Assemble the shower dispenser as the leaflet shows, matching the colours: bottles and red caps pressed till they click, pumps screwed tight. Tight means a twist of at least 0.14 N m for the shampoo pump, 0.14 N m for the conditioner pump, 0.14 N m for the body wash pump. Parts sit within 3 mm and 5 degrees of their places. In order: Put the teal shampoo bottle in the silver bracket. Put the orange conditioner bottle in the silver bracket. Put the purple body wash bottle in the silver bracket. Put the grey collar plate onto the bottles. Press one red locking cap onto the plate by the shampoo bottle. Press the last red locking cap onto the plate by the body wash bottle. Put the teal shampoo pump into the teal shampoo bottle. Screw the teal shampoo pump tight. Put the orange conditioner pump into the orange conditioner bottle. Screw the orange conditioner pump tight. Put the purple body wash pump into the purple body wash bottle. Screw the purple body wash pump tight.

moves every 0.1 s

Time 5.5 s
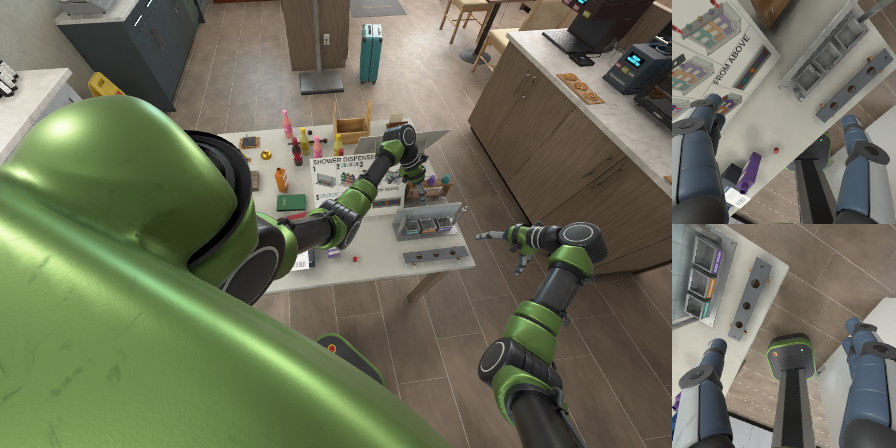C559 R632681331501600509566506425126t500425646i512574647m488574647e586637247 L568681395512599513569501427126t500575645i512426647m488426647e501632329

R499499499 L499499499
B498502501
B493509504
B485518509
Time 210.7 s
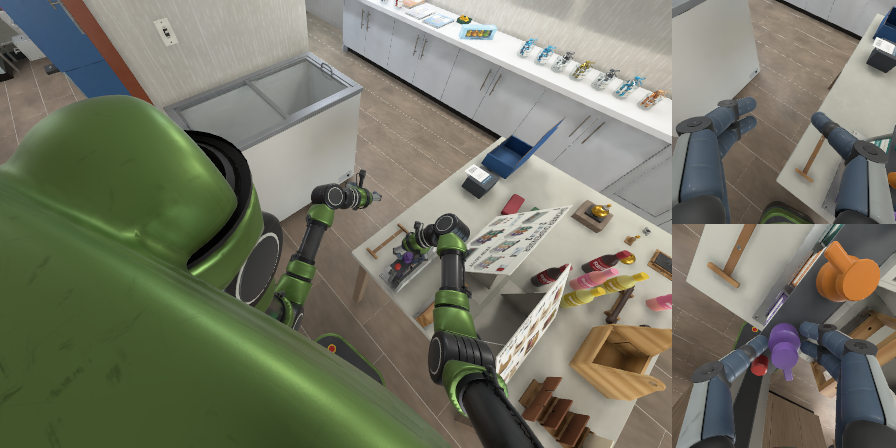C559 R567708339501600501600499497034t500474645i512525646m488525646e563641253 L527675390527564572594500465061t500539645i512462647m488462646e466655276

R500499498499433501500i500499500m500499500
R500498498499448501500t500505500i500495500m500496500
R499498498499470500500
Rt500505500m500496500
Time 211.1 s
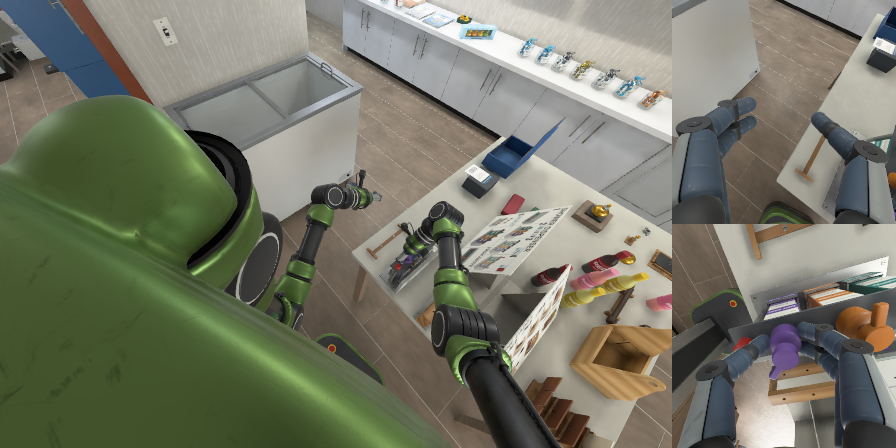C559 R567708339500600500586500551028t500477645i512522647m488522646e564633265 L527675390527564572594500465061t500539645i512462647m488462646e466655276

Rt500503499
R500499498500516500500t500511496i500491497m500492498
R500499499500538500500t500519492i500485495m500486495
R501499499500556500500t500517493i500486495
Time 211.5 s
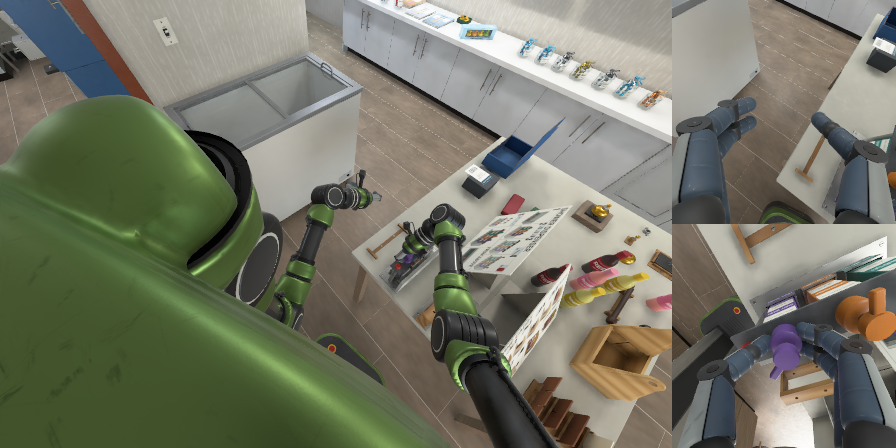C559 R567709339501600500596499528024t500480644i512521646m488521646e564635263 L527675390527564572594500465061t500539645i512462647m488462646e466655276

R501499499500564500500i500486496
R501498498500566500500t500516494
R501498498501567500500m500488496
R501498498501567500500
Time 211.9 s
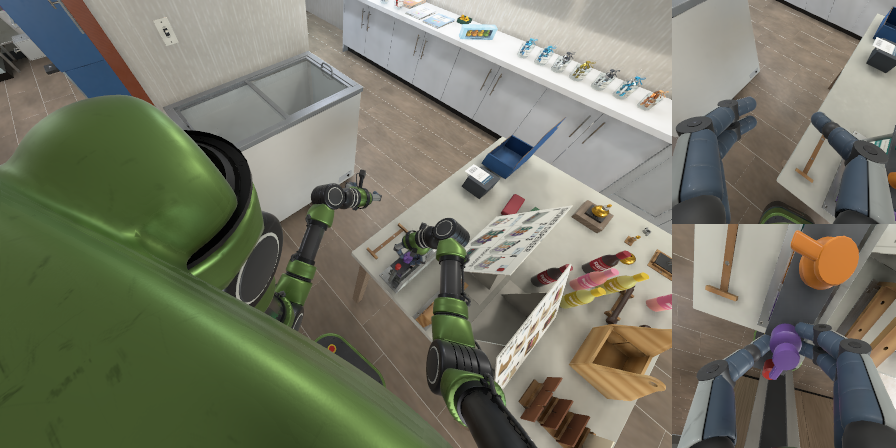C559 R567709339501600499587499451024t500479645i512520646m488520646e562644249 L527675390527564572594500465061t500539645i512462647m488462646e466655276

R501498498501567500500
R501498498501566500500t500515495i500488496m500489497
R501498498501565499500
R500498498502551499500i500489496m500490497
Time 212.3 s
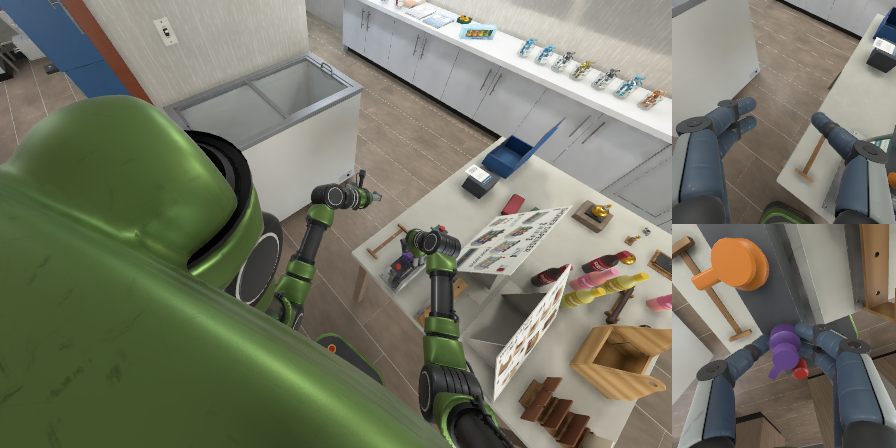C559 R567709339500600498526499404024t500479645i512520646m488520646e557649238 L527675390527564572594500465061t500539645i512462647m488462646e466655276

R500498498502530499500t500515495m500491497
R500498498t500514495i500490497
Ri500491497m500492497
Rt500513496
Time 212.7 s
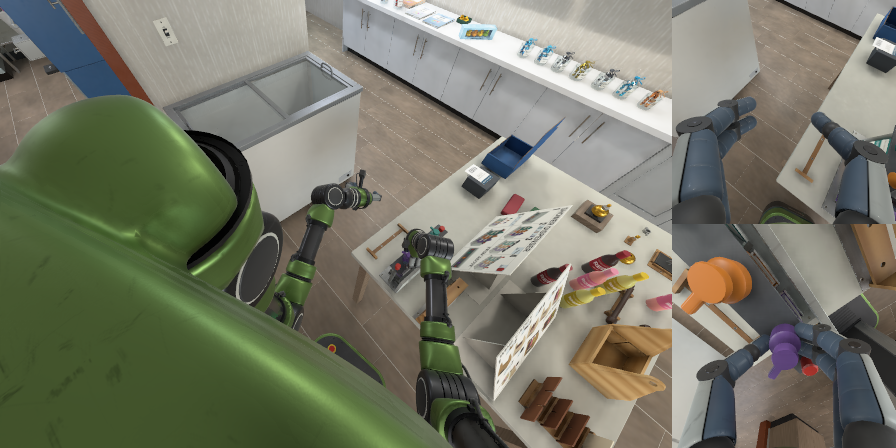C559 R567709340500600500509500400024t500478645i512520646m488520646e555650236 L527675390527564572594500465061t500539645i512462647m488462646e466655276

Rt500512496i500492497m500493497
Rt500506498i500496499m500496499
Rt500499500i500500501m500500501
Rt500498500i500501500m500501500
Rt500497500i500503500m500503500
R500499498500486500500t500497499i500504499m500504499
R500499498500465500500t500493500i500508500m500508500
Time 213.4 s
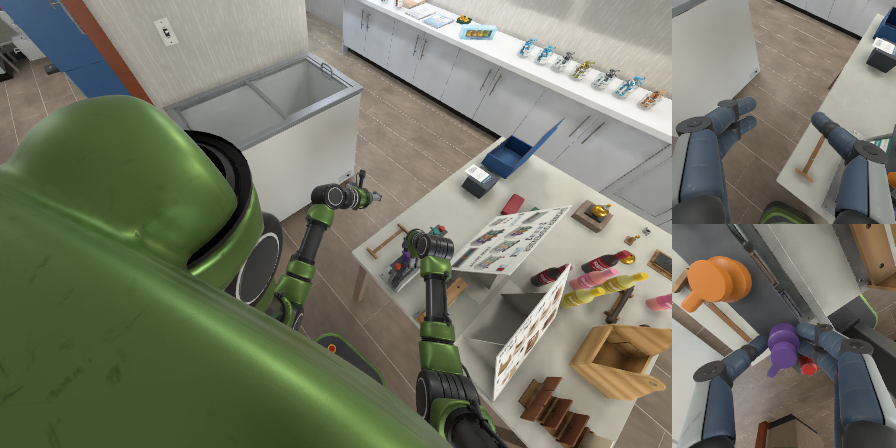C559 R567708340500600500513500401031t500475645i512523647m488523646e556650237 L527675390527564572594500465061t500539645i512462647m488462646e466655276

R500499499500446500500i500507500m500507500
R500499499500437500500
R500499500500434501500t500499500
R500499499500434501500
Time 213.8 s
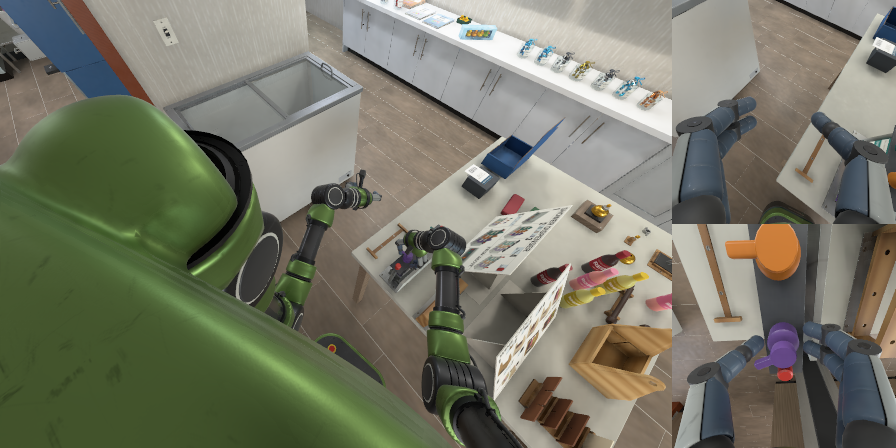C559 R567708339501600499573499432043t500469645i512529647m488529646e559647244 L527675390527564572594500465061t500539645i512462647m488462646e466655276

R500499499500434501500
R499499498500434501500i500499500
R499498498500434501500t500504500i500496500m500496500
R499498498499434501500t500505500i500495500m500495500
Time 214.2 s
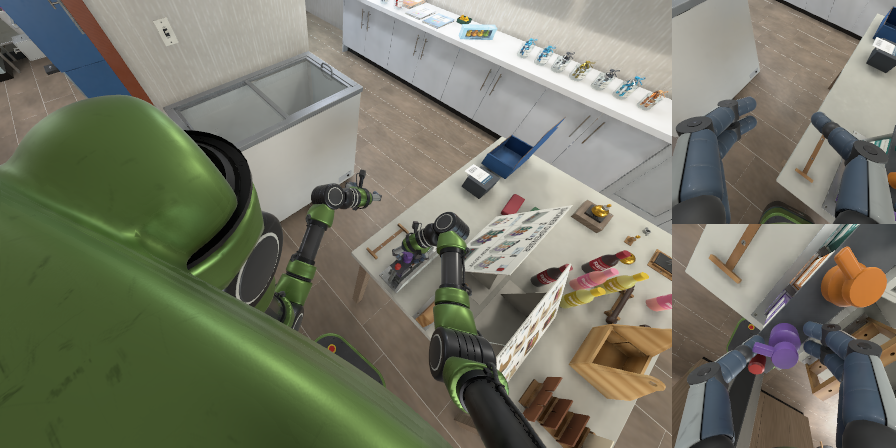C559 R567709339501600501600499506042t500470645i512529647m488529646e563639257 L527675390527564572594500465061t500539645i512462647m488462646e466655276

R500498498499448501500i500497500m500497500
R500498498499469501500t500509498i500493499m500493499
R500499498499488500500t500503500i500496500m500497500
Rt500503500i500495500m500496500
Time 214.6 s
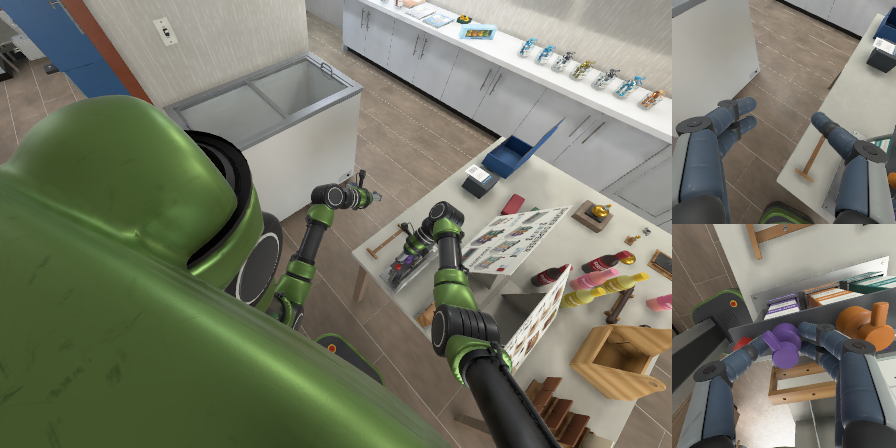C559 R567708339499600500587500550028t500477644i512523646m488523646e564632265 L527675390527564572594500465061t500539645i512462647m488462646e466655276

R500499498t500497501i500501500m500497500
R500499498500501500500t500505499i500495499m500496499
Rt500518493i500485495m500487496
Rt500529486i500476491m500478491
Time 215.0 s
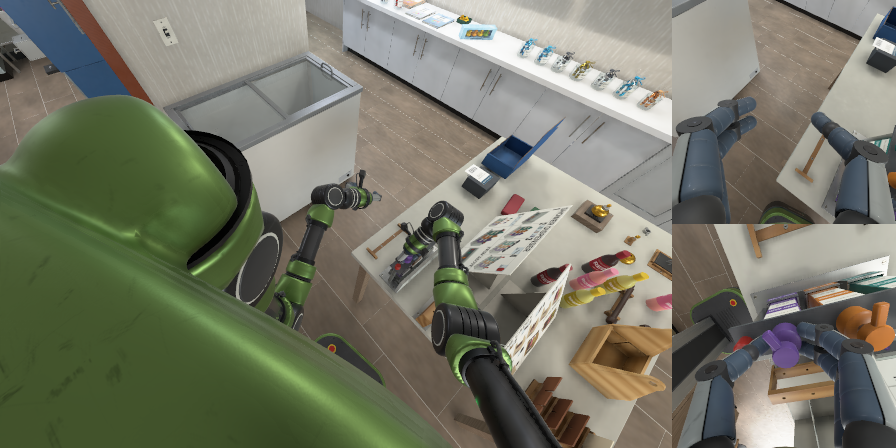C559 R567708339500600500587500550026t500479644i512522646m488521646e564632266 L527675390527564572594500465061t500539645i512462647m488462646e466655276

Rt500525489i500479492m500480493
Rt500523490m500482493
R500498499500505500500t500519493i500482494m500485495
R500498499500513500500t500517494i500483495m500486496
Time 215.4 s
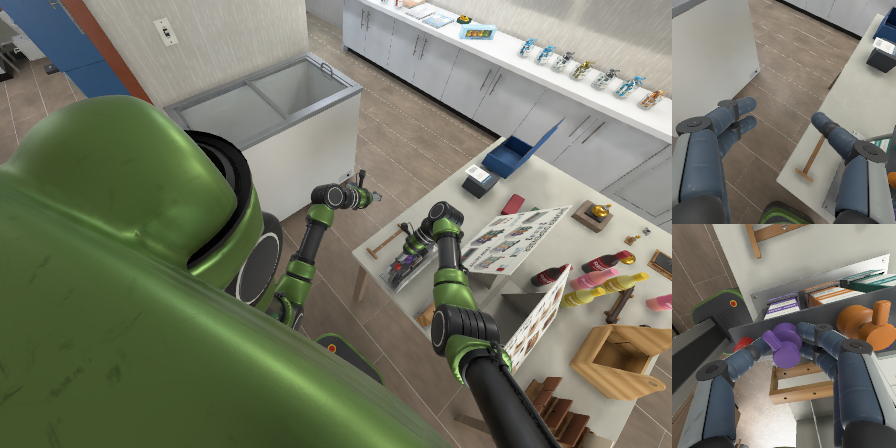C559 R567708339500600500588500547024t500480644i512521646m488520645e564633265 L527675390527564572594500465061t500539645i512462647m488462646e466655276

R500499499500521500500m500487496
R500499499500525500500t500517494i500484495
R500499498500526500500
R500499498500526500500t500516494i500486495m500488496
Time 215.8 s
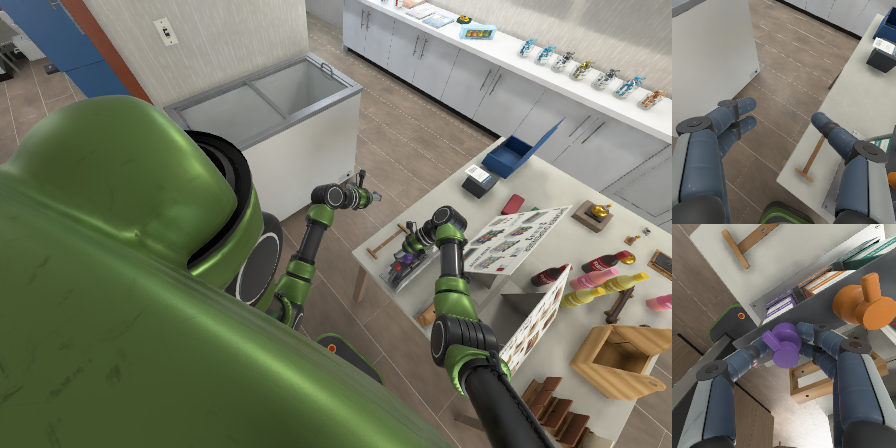C559 R567708339500600500598500520024t500479644i512521646m488520646e564636261 L527675390527564572594500465061t500539645i512462647m488462646e466655276

R500499499500526500500
R500499499500526500500t500515494m500489496
R500499499501521500500t500515495
hold
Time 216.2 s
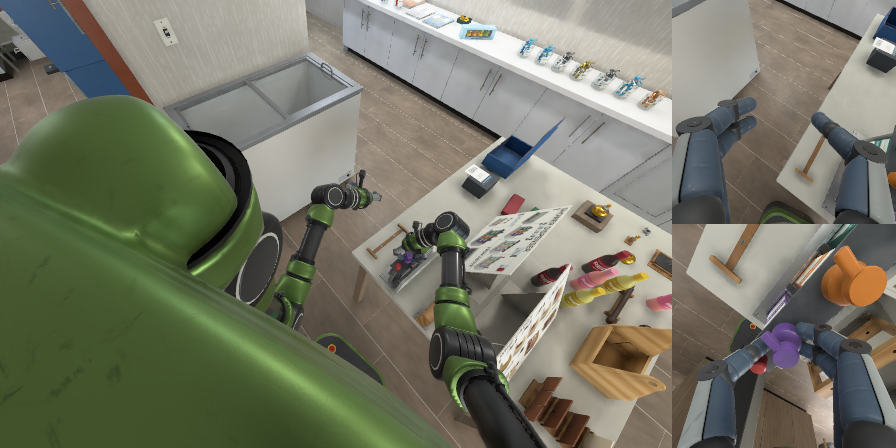C559 R567708339500600500600500491024t500479644i512521646m488520646e563640255 L527675390527564572594500465061t500539645i512462647m488462646e466655276

hold
Rt500517494i500485495m500487496
Rt500519492i500483494m500485495
Rt500521491i500482493m500484494
R500499498500506500500
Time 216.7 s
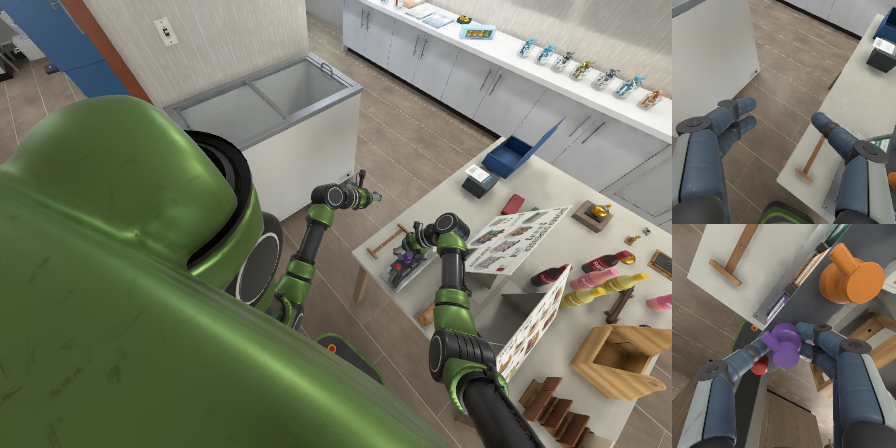C559 R567708339500600500599500489023t500479644i512520646m488519646e563641254 L527675390527564572594500465061t500539645i512462647m488462646e466655276

R500499498500515500500t500520492
R500499498500523500500
R500498498500526500500
R500498498500527500500
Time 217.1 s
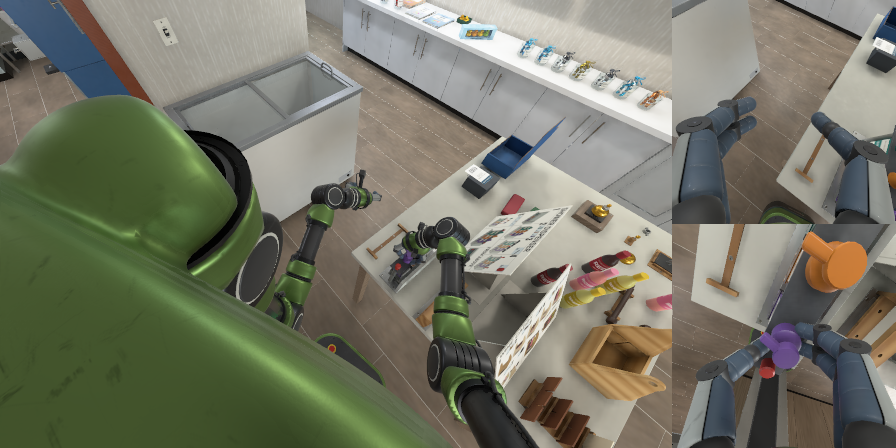C559 R567708339500600500593499464023t500479644i512520646m488519646e562643250 L527675390527564572594500465061t500539645i512462647m488462646e466655276

R500498498500527500500
R501498498501528500500
R501499498501528500500
R500498498501522500500
